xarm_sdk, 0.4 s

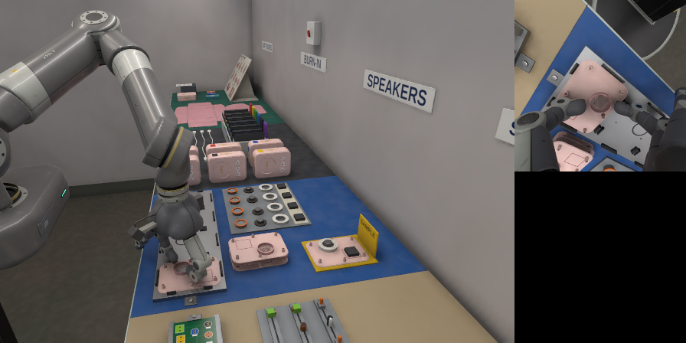R 396 -34 820, -2 3 -100, -54 84 4, 44, tips 0 -34 158, 30 123 158, 0 32 161, -30 118 163. Base. Camera 419 -644 1307, 22 89 -41, 97 -25 -2
arm.set_servo_cartesian([396.4, -34.0, 820.5, 178.0, 0.0, -147.4])
arm.set_gripper_position(243)
arm.move_thumb(0.0, -34.4, 157.6)
arm.move_index(30.3, 123.2, 158.1)
arm.move_middle(0.0, 32.4, 160.6)
arm.move_ring(-30.3, 117.8, 163.0)
base.move(0.0, 0.0, 0.0)

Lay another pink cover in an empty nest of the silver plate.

arm.set_servo_cartesian([410.8, -33.9, 847.7, 178.0, 0.1, -133.2])
arm.set_gripper_position(244)
arm.move_thumb(0.0, -34.6, 157.6)
arm.move_index(30.3, 123.9, 157.4)
arm.move_middle(0.0, 32.5, 160.5)
arm.move_ring(-30.3, 124.8, 157.0)
